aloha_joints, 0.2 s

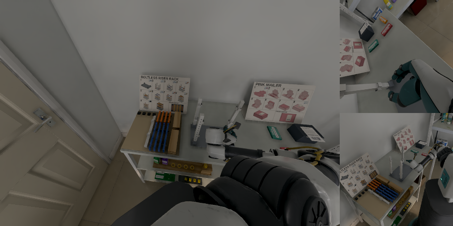R joints -45 62 125 2 -102 -121, 214 -565 153, 53 -77 -34, -78 -29 -56, 29, tips 15 25 125, 23 69 126, 6 69 126, -10 41 66, -21 39 59. Torso joints 457. Base. Camera 57 -49 711, 60 -37 -71, -53 -85 0
[-0.788, 1.088, 2.188, 0.038, -1.776, -2.112, 0.30, 0.015, 0.025, 0.125, 0.023, 0.069, 0.126, 0.006, 0.069, 0.126, -0.010, 0.041, 0.066, -0.021, 0.039, 0.059, 0.457, 0.000, 0.000, 0.000]

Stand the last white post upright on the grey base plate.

[-0.728, 1.090, 2.249, 0.198, -1.810, -1.993, 0.30, 0.015, 0.025, 0.125, 0.023, 0.069, 0.126, 0.006, 0.069, 0.126, -0.010, 0.040, 0.065, -0.021, 0.039, 0.059, 0.457, 0.000, 0.000, 0.000]
